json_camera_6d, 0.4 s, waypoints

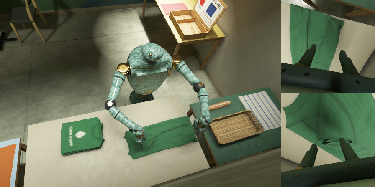R 16 404 1372, 17 61 78, 27 -79 55, 57. L 461 304 1356, -8 51 85, 26 84 -48, 60. Base. Camera 2293, 8 -51 -86
{"right": {"position": [0.016, 0.404, 1.372], "rotation": [-0.947, -0.122, 0.297, 0.275, -0.787, 0.553], "gripper": 0.057}, "left": {"position": [0.461, 0.304, 1.356], "rotation": [0.964, -0.182, 0.195, 0.256, 0.838, -0.482], "gripper": 0.060}, "base": [0.000, 0.000, 0.000]}

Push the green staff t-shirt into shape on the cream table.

{"right": {"position": [0.043, 0.416, 1.416], "rotation": [-0.888, -0.195, 0.416, 0.402, -0.767, 0.499], "gripper": 0.054}, "left": {"position": [0.461, 0.304, 1.356], "rotation": [0.964, -0.182, 0.195, 0.256, 0.838, -0.482], "gripper": 0.060}, "base": [0.000, 0.000, 0.000]}
